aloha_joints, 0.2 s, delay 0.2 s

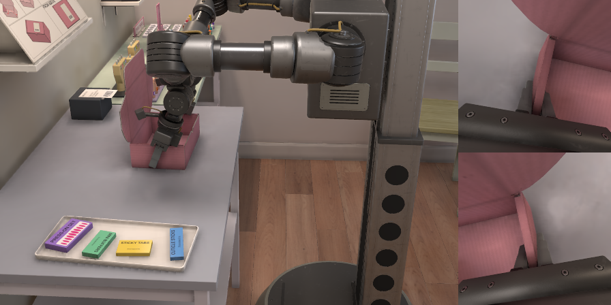R joints 94 17 -118 104 -62 -25 -4, 555 -138 21, 38 -1 -92, -1 -100 1, 10. L joints 94 9 -118 101 -63 -24 -1, 552 92 21, 39 1 -92, -1 -100 -1, 9. Torso joints 681. Base. Camera 148 1578 798, 11 -89 -44, -99 -12 -2
[1.636, 0.164, -2.056, 1.757, -1.102, -0.414, -0.011, 0.09, 1.633, 0.292, -2.056, 1.814, -1.082, -0.440, -0.072, 0.09, 0.681, 0.000, 0.000, 0.000]

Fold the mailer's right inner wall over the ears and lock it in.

[1.644, 0.161, -2.054, 1.778, -1.113, -0.437, 0.014, 0.23, 1.639, 0.288, -2.062, 1.858, -1.105, -0.488, -0.021, 0.24, 0.680, 0.000, 0.000, 0.000]
